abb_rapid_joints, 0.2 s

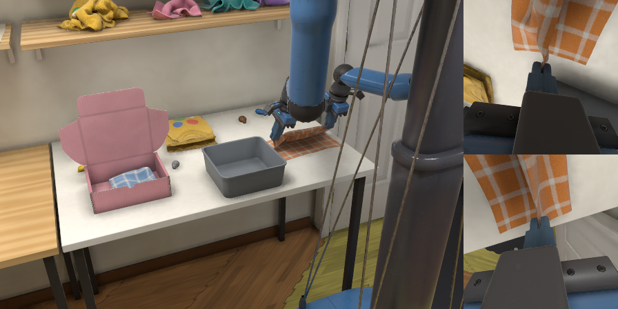R joints -13 3 83 -4 -69 -78, 503 -133 846, 29 1 -96, 96 3 29, 2. L joints -25 4 82 -18 -76 -59, 487 101 853, 29 20 -94, -95 -3 -30, 2. Torso joints 817. Base. Camera -831 763 1584, 82 -31 -48, -37 -93 -3
T_ROB_R: MoveAbsJ [-12.7,2.5,83.1,-3.6,-69.1,-78.3], vmax, fine, tool0;
T_ROB_R: g_MoveTo 2.5;
T_ROB_L: MoveAbsJ [-25.0,4.2,81.7,-18.3,-75.9,-58.8], vmax, fine, tool0;
T_ROB_L: g_MoveTo 2.1;
Set_torso [816.9];
Set_base [0.0,0.0,0.0];

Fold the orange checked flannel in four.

T_ROB_R: MoveAbsJ [-13.3,-0.7,83.7,-4.6,-63.9,-77.4], vmax, fine, tool0;
T_ROB_R: g_MoveTo 0.0;
T_ROB_L: MoveAbsJ [-26.3,0.7,82.6,-19.2,-71.2,-55.8], vmax, fine, tool0;
T_ROB_L: g_MoveTo 5.3;
Set_base [0.1,-0.2,0.0];
